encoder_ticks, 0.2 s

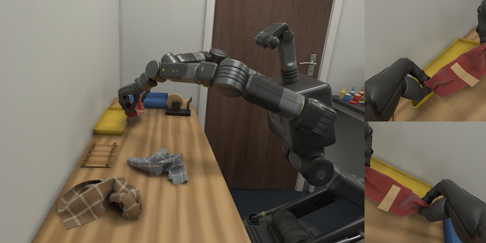R joints 135 44 -113 87 -105 53 -118, 714 -238 886, 19 12 -98, 98 -13 17, 0, tips 17 32 126, 25 47 125, 7 48 126, -10 43 56, -22 42 51. L joints 131 2 -118 54 102 -40 41, 752 -63 887, 13 -18 -98, -94 28 -18, 0, tips 15 -33 124, 26 -47 125, 7 -44 124, -11 -43 56, -22 -42 51. Torso joints 100. Base. Camera 639 1111 1231, -9 -94 -32, -100 8 6
3587,2545,761,3038,851,2646,701,0,17,32,126,25,47,125,7,48,126,-10,43,56,-22,42,51,3543,2072,710,2664,3214,1592,2513,0,15,-33,124,26,-47,125,7,-44,124,-11,-43,56,-22,-42,51,100,0,0,2048

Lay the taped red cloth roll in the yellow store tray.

3562,2528,773,2985,853,2599,652,0,18,64,113,19,35,119,4,35,118,-10,43,55,-21,41,51,3539,2060,693,2641,3187,1607,2556,0,18,-61,113,19,-35,120,4,-35,119,-10,-43,56,-21,-41,51,100,0,0,2048
